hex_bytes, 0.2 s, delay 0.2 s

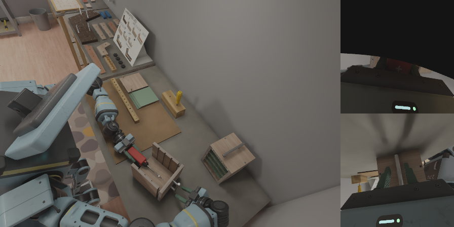R 147 872 198, -60 64 49, -63 0 -78, 37. L -82 914 383, 73 34 -60, 63 0 77, 42. Base. Camera 944, 9 79 60, 99 -11 0

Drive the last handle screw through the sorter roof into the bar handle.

800800800800800800A9F7F780180F800800800B57800800800
